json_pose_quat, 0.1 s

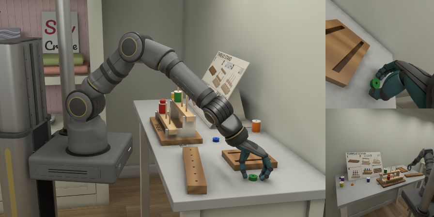R 590 -154 14, 0 0 -100, 100 -1 0, 32, tips 13 17 104, 20 62 105, 6 63 105. Base. Camera 455 -1139 465, -12 96 -26, 99 12 0
{"arm": {"position": [0.590, -0.154, 0.014], "rotation": [0.002, -0.709, -0.705, 0.000], "gripper": 0.032, "thumb": [0.013, 0.017, 0.104], "index": [0.020, 0.062, 0.105], "middle": [0.006, 0.063, 0.105]}, "base": [0.000, 0.000, 0.000]}

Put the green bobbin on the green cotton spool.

{"arm": {"position": [0.590, -0.154, 0.012], "gripper": 0.028, "thumb": [0.013, 0.021, 0.104], "index": [0.020, 0.061, 0.105], "middle": [0.005, 0.061, 0.105]}}
